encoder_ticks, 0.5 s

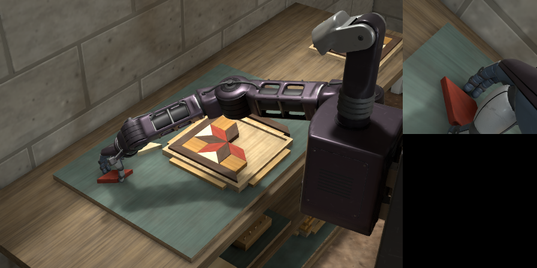R joints 80 4 -106 47 56 -56 75, 675 -24 858, 0 0 -100, 97 -25 0, 48, tips 13 9 105, 20 70 106, 5 70 105, -8 33 55, -18 33 50. Torso joints 672. Base. Camera -150 959 1924, 39 -70 -60, -88 -48 -1
2956,2096,846,2578,2681,1414,2906,48,13,9,105,20,70,106,5,70,105,-8,33,55,-18,33,50,672,0,0,2048

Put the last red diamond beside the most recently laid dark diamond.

2952,2096,845,2577,2678,1417,2908,48,13,9,105,20,70,106,5,70,105,-8,33,55,-17,33,49,672,0,0,2048
